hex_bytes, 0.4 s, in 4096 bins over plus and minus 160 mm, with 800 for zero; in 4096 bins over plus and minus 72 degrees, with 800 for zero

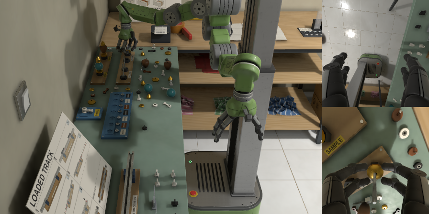R -197 985 2047, 0 100 0, 57 0 82, 26, tips 19 -22 129, 18 20 130, -18 20 130, -18 -20 130. L 252 806 1037, 0 100 0, -100 0 -7, 126, tips 18 74 147, 18 -74 147, -18 -74 147, -18 74 147. Base. Camera 1016, 0 56 83, 100 1 0

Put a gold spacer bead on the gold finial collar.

7FE7FF7C3800800800C378007F580D80080080080080280E8007EC80D800800800800800800000800800800800800800800800800800800800800800800
